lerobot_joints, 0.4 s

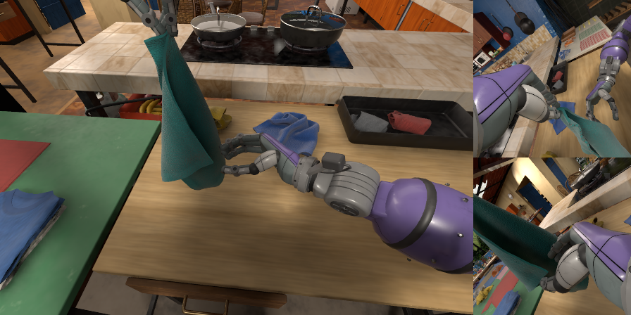R joints 58 52 -57 125 -144 15 -80, 436 19 995, -8 97 -22, 100 8 0, 38, tips 15 21 124, 21 74 125, 4 75 125, -13 75 122. L joints 143 53 -92 97 133 -62 -31, 488 99 1212, 6 -23 -97, -26 93 -24, 0, tips 15 -40 125, 21 -55 127, 5 -46 124, -13 -47 122. Torso joints 427. Base. Head 0 49. Camera 166 0 1306, 66 0 -75, 0 -100 0
{"right_j1.pos": 58.2, "right_j2.pos": 52.4, "right_j3.pos": -57.2, "right_j4.pos": 125.4, "right_j5.pos": -143.7, "right_j6.pos": 14.8, "right_j7.pos": -79.6, "right_grip.pos": 40, "right_thumb_x.pos": 14.9, "right_thumb_y.pos": 21.0, "right_thumb_z.pos": 124.3, "right_index_x.pos": 20.9, "right_index_y.pos": 73.7, "right_index_z.pos": 125.2, "right_middle_x.pos": 4.2, "right_middle_y.pos": 74.7, "right_middle_z.pos": 125.0, "right_ring_x.pos": -12.7, "right_ring_y.pos": 75.4, "right_ring_z.pos": 121.8, "left_j1.pos": 142.8, "left_j2.pos": 53.1, "left_j3.pos": -91.9, "left_j4.pos": 96.8, "left_j5.pos": 133.3, "left_j6.pos": -62.0, "left_j7.pos": -30.8, "left_grip.pos": 0, "left_thumb_x.pos": 15.1, "left_thumb_y.pos": -40.1, "left_thumb_z.pos": 125.3, "left_index_x.pos": 21.4, "left_index_y.pos": -55.1, "left_index_z.pos": 126.7, "left_middle_x.pos": 4.7, "left_middle_y.pos": -45.5, "left_middle_z.pos": 124.1, "left_ring_x.pos": -12.5, "left_ring_y.pos": -47.0, "left_ring_z.pos": 121.7, "t1.pos": 426.6, "forward.pos": 0.0, "left.pos": 0.0, "turn_left.pos": 0.0, "pan.pos": 0.1, "tilt.pos": 48.7}

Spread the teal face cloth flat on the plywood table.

{"right_j1.pos": 60.3, "right_j2.pos": 47.6, "right_j3.pos": -59.7, "right_j4.pos": 123.8, "right_j5.pos": -143.6, "right_j6.pos": 16.9, "right_j7.pos": -81.3, "right_grip.pos": 41, "right_thumb_x.pos": 15.0, "right_thumb_y.pos": 20.2, "right_thumb_z.pos": 124.4, "right_index_x.pos": 20.9, "right_index_y.pos": 74.0, "right_index_z.pos": 125.2, "right_middle_x.pos": 4.2, "right_middle_y.pos": 74.6, "right_middle_z.pos": 125.0, "right_ring_x.pos": -12.7, "right_ring_y.pos": 75.2, "right_ring_z.pos": 121.8, "left_j1.pos": 142.8, "left_j2.pos": 53.1, "left_j3.pos": -91.9, "left_j4.pos": 96.8, "left_j5.pos": 133.3, "left_j6.pos": -62.0, "left_j7.pos": -30.8, "left_grip.pos": 0, "left_thumb_x.pos": 17.2, "left_thumb_y.pos": -65.6, "left_thumb_z.pos": 114.6, "left_index_x.pos": 19.7, "left_index_y.pos": -37.6, "left_index_z.pos": 119.6, "left_middle_x.pos": 4.8, "left_middle_y.pos": -42.3, "left_middle_z.pos": 122.2, "left_ring_x.pos": -12.5, "left_ring_y.pos": -47.4, "left_ring_z.pos": 121.7, "t1.pos": 426.6, "forward.pos": 0.0, "left.pos": -0.2, "turn_left.pos": 0.0, "pan.pos": 0.1, "tilt.pos": 48.7}
